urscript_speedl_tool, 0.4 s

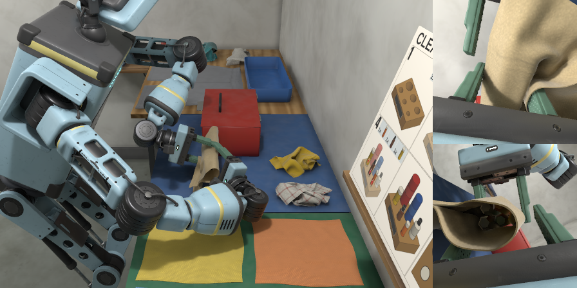R -9 655 1087, -50 -15 86, 30 -95 1, 80. L -14 656 1121, 95 33 -2, -33 95 0, 56. Base. Camera 769, 0 48 87, 100 0 0

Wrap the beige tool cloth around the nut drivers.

speedl(in_tool([0.000, 0.000, 0.000, 0.00, 0.00, 0.00]), a=5) # right
rq_move(69) # right
speedl(in_tool([0.000, 0.000, 0.000, 0.00, 0.00, 0.00]), a=5) # left
rq_move(147) # left
set_base([0.000, 0.000, 0.000])
